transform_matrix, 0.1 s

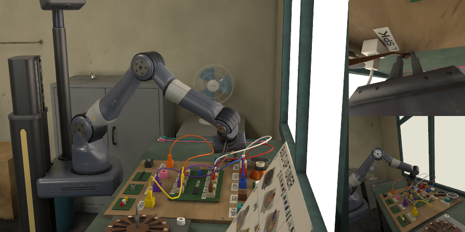R 586 -142 809, 16 62 -77, -99 10 -12, 22. Base. Camera 336 -1702 1317, 3 98 -22, 100 -4 -2
matrix: -0.005 -0.988 0.156 0.586 -0.782 0.101 0.615 -0.142 -0.624 -0.119 -0.773 0.809; gripper: 0.022
base: 0.000 0.000 0.000

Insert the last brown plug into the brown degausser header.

matrix: -0.001 -0.985 0.174 0.590 -0.780 0.110 0.616 -0.136 -0.625 -0.135 -0.769 0.801; gripper: 0.000
